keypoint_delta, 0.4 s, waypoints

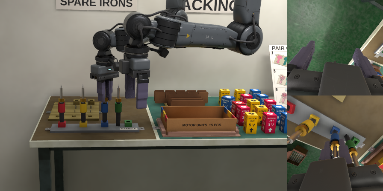R -129 407 1416, 0 100 0, 71 0 71, 21. L -14 322 1113, 0 100 0, -33 0 94, 94. Base. Camera 528, 1 27 96, 100 -3 0

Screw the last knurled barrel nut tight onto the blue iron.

R500500500494500531506500468 L500500500
